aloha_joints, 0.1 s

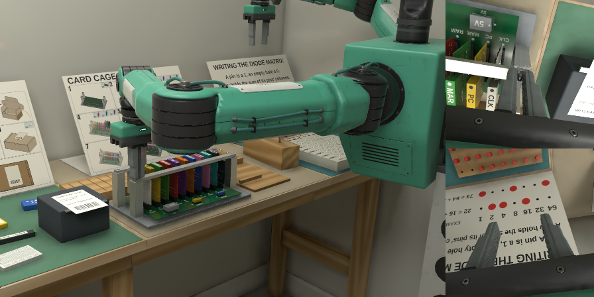R joints 122 41 -112 68 -68 100 -143, 683 -362 347, 0 0 -100, 21 98 -1, 50. L joints 96 73 -96 111 -89 89 -155, 512 417 119, 0 0 -100, 21 98 0, 8. Torso joints 566. Base. Camera -333 1298 549, 54 -79 -29, -82 -58 3
[1.668, 1.280, -1.676, 1.941, -1.552, 1.546, -2.698, 0.07, 2.137, 0.707, -1.947, 1.184, -1.187, 1.740, -2.500, 0.46, 0.566, 0.000, 0.000, 0.000]

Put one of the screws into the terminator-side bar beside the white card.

[1.667, 1.286, -1.675, 1.945, -1.553, 1.538, -2.707, 0.21, 2.137, 0.707, -1.947, 1.185, -1.187, 1.740, -2.500, 0.46, 0.566, 0.000, 0.000, 0.000]
